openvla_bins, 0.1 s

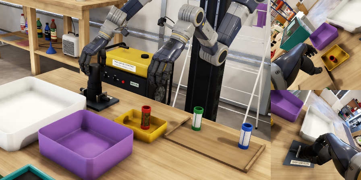R -167 -82 1370, -5 91 41, -79 22 -58, 55, tips 15 12 125, 22 82 126, 4 82 126, -13 79 121, -27 81 110. L 86 -38 1134, -5 91 41, 70 -26 67, 56, tips 15 -11 125, 21 -83 126, 3 -82 126, -13 -83 121, -27 -84 109. Base. Camera 1429, 5 -91 -41

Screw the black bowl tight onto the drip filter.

128 128 129 130 93 113 144 128 128 128 128 128 128 128 128 128 128 128 128 128 128 128 128 128 128 128 128 128 150 128 128 128 128 128 128 128 128 128 128 128 128 128 128 128 128 128 128
